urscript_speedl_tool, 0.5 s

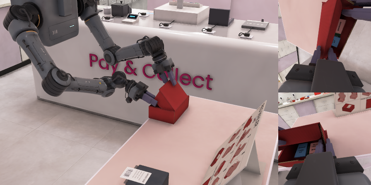R 81 706 1397, 83 35 -44, -47 0 -88, 14. L 159 658 1500, 42 89 -20, -79 46 40, 28. Base. Camera 795, 0 43 90, 100 -1 0

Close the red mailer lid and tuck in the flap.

speedl(in_tool([-0.001, 0.000, -0.025, 0.02, 0.01, 0.01]), a=5) # right
rq_move(218) # right
speedl(in_tool([0.000, 0.007, 0.005, -0.01, 0.01, -0.02]), a=5) # left
rq_move(182) # left
set_base([0.000, 0.000, 0.000])
